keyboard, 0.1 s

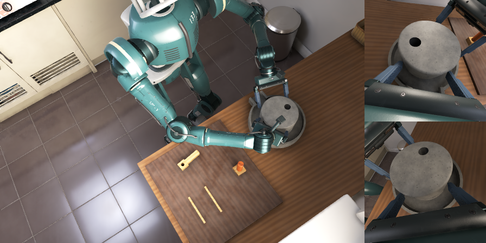R 248 1176 475, 35 74 58, 85 1 -53, 110. L 265 1177 595, 18 72 -67, -97 0 -25, 110. Base. Camera 1274, -10 91 40, 99 11 0

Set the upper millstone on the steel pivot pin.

R> f1 s5 e1 L> d2 f1 w3 i1 x1
